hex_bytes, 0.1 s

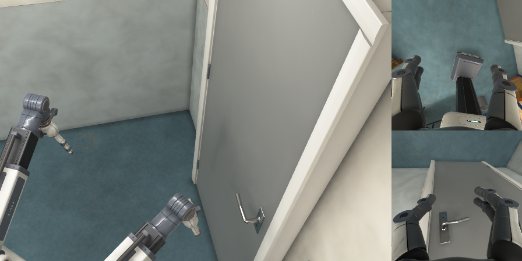R 76 1475 679, 21 94 28, -36 -19 91, 73, tips 0 -49 146, 12 41 147, -12 41 147. L -458 1433 945, 1 100 0, 94 -1 -33, 126, tips 0 75 145, 12 -74 147, -12 -74 147. Camera 2541, 5 81 58, 100 -6 0

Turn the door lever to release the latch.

7978398447B275C95A7F980081F80080080080080080080075272F82F7FA806789000800800800800800800800800800
